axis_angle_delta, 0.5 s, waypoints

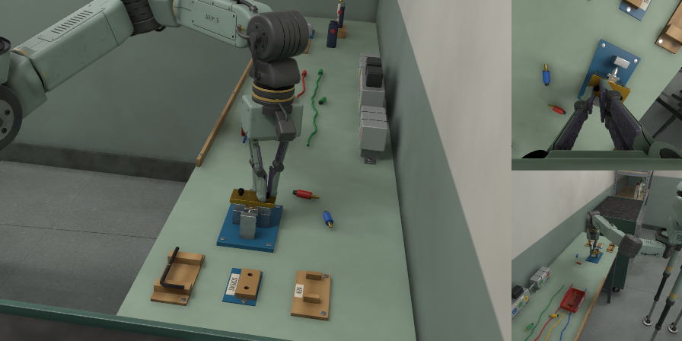R 688 10 74, 0 0 -100, -95 -31 0, 9. Base. Camera 691 -896 543, -2 90 -44, 100 5 6

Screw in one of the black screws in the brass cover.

position: 0.5 -0.1 0.1; rotation: 0.00 0.00 -1.00 49.7; gripper: 0.6
